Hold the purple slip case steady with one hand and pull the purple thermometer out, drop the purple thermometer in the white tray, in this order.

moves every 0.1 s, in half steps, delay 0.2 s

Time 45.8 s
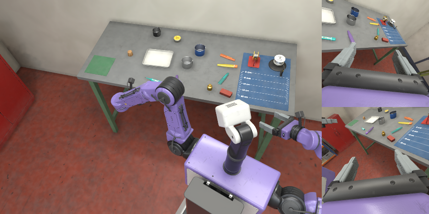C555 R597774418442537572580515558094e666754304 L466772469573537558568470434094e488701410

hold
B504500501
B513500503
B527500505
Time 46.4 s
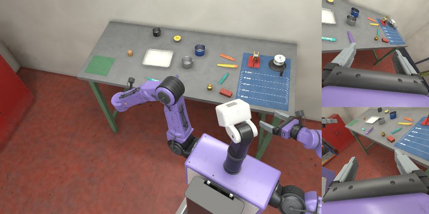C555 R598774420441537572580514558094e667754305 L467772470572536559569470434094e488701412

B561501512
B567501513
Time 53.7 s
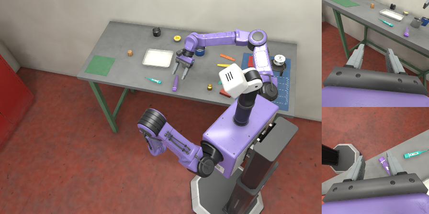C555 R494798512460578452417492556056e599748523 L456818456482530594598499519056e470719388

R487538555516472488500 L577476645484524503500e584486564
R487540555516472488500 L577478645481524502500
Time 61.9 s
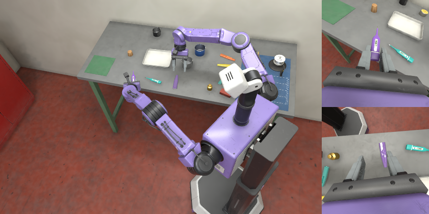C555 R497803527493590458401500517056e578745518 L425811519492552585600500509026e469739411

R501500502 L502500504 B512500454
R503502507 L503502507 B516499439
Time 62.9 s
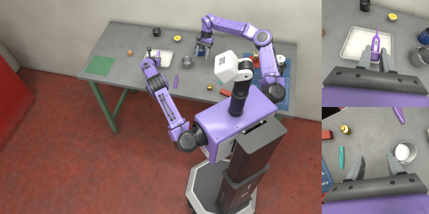C555 R533803553480590462411500546056e608745519 L463811567518552583598500479026e471739451

hold
hold
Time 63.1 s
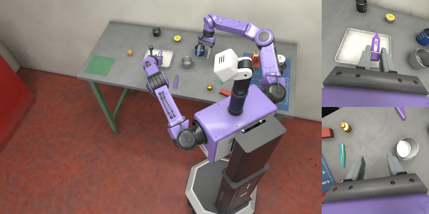C555 R535803554480590462412500547056e609745519 L464811568519552583597500478026e471739452

hold
hold
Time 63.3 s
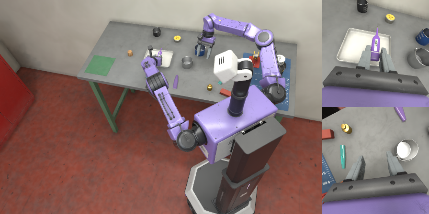C555 R534803553480591462412500547056e608745519 L464810567519552583597500478026e471739452

hold
L503516507
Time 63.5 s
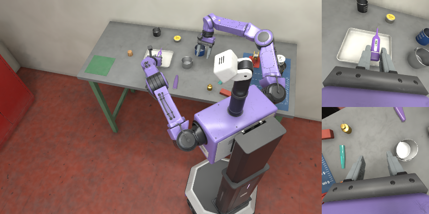C555 R534803553480590462412500547056e608745519 L463811567519552583597500478026e471739451

L509536518
L512558525
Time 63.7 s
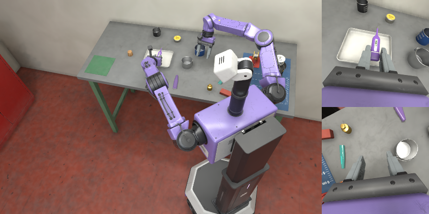C555 R534803553480590462412500547056e608745519 L463810567519552583597500478026e471739451

L509566524
L506564517
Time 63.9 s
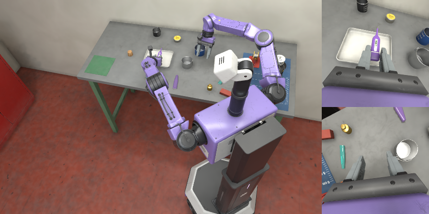C555 R534803553480591462412500547056e608745519 L464812568519552583597500478026e471740452

L503556510
L502544504
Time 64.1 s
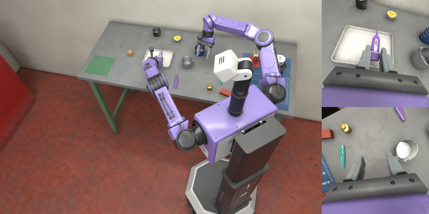C555 R534803553480590462412500547056e608745519 L465817570519552583597500478026e471745454

L500532500
L500520500
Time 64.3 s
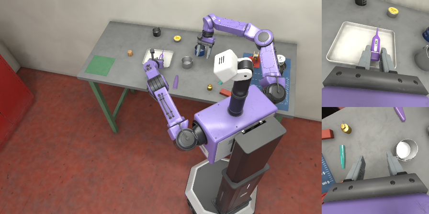C555 R534803553480590462412500547056e608745519 L465822571519552583597500477026e470749456

hold
hold
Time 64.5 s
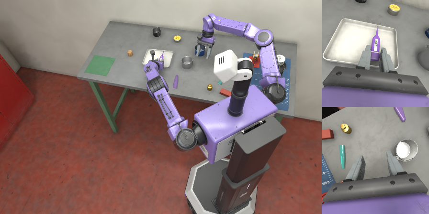C555 R534803553480590462412500547056e608745519 L465825571519552583597500478026e470751456

hold
hold
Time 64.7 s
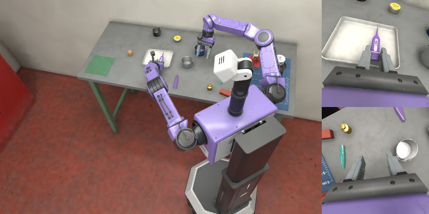C555 R534803553480590462412500547056e608745519 L465826571519552583597500478026e470752456

L500500500500500500520
hold
hold
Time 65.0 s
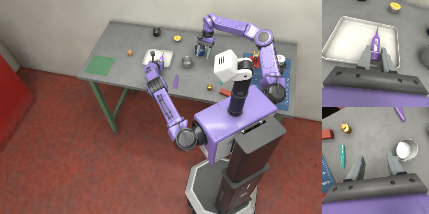C555 R534803553480590462412500547056e608745519 L465826571519552583597500478026e470752456

hold
L499488498
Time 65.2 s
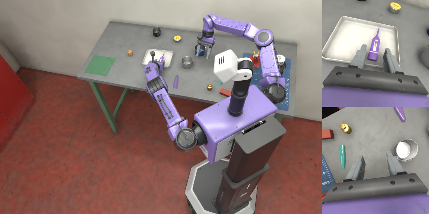C555 R534803553480590462412500547056e608745519 L465826571519552583597500478046e470752456

L501468497
L498438492
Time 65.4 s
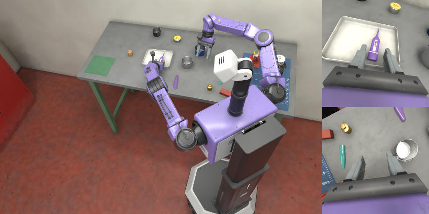C555 R534803553480590462412500547056e608745519 L465826571519552583597500478046e470752456

L498408486
L494396474e517414470
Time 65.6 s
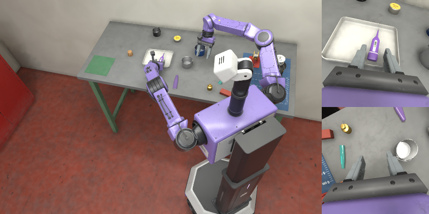C555 R534803553480590462412500547056e608745519 L465825571519552583597500478046e470751456

L493400463
L493420459
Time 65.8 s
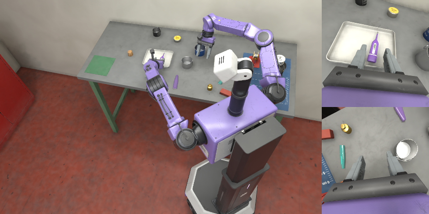C555 R534803553480590462412500547056e608745519 L465819571519552583597500478046e470747455

L493444461
L495466471
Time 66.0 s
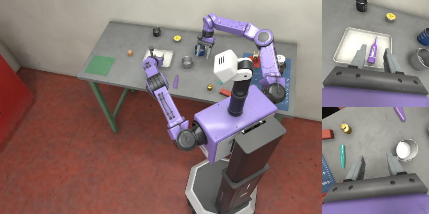C555 R534803553480590462412500547056e608745519 L465811568519552583598500478046e471740452

hold
hold
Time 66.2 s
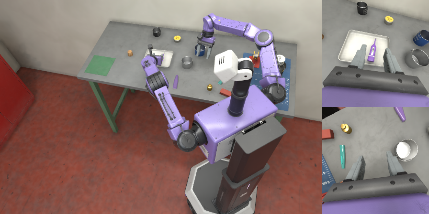C555 R534803553480590462412500547056e608745519 L464806565519552583598500478046e471735449

L501498497
hold
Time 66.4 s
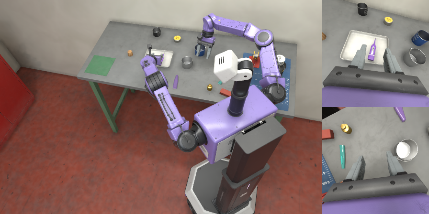C555 R534803553480590462412500547056e608745519 L463804563519552583598500478046e471733447

hold
hold
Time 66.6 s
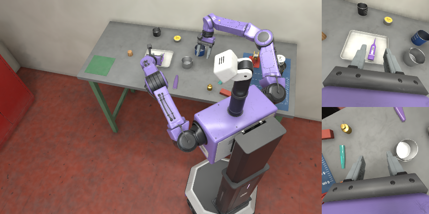C555 R534803553480590462412500547056e608745519 L463804563519552583597500478046e471732447

hold
hold
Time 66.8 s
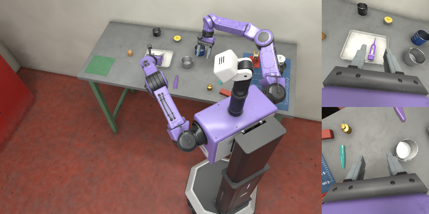C555 R534803553480590462412500547056e608745519 L464804563519552583597500478046e471732447

hold
hold
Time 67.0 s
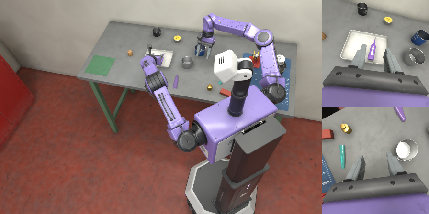C555 R534803553480590462412500547056e608745519 L464804563519552583597500478046e471732447

hold
hold
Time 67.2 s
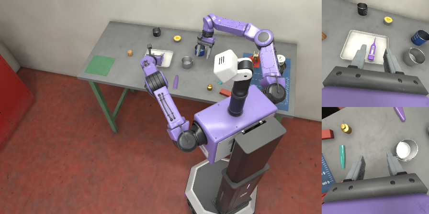C555 R534803553480590462412500547056e608745519 L464804563519552583597500478046e471732447

done
